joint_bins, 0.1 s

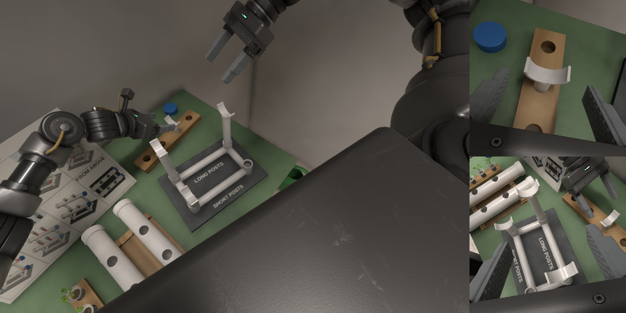R joints 96 63 -78 115 -59 31 -106, 481 -234 361, 7 73 -68, 99 -11 -1, 78. L joints 57 9 -60 70 -49 -17 -126, 635 -84 116, 30 -70 -64, -92 -39 0, 78. Torso joints 831. Base. Head -33 59. Camera 108 -37 662, 44 -28 -85, -54 -84 0

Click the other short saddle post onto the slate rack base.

128 128 128 128 128 128 128 181 128 123 126 119 132 130 124 182 128 128 128 128 128 128
